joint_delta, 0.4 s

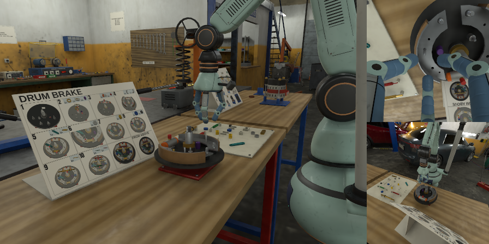R joints -5 1 125 -2 46 -39, 349 28 154, 2 -1 -100, 71 70 1, 32, tips 0 -24 147, 20 12 147, -21 12 147. Torso joints 289. Base. Camera -9 787 355, 49 -83 -25, -86 -51 -1

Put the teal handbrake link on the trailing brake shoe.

R659513527529462698501i501500500m500500500 B500500500
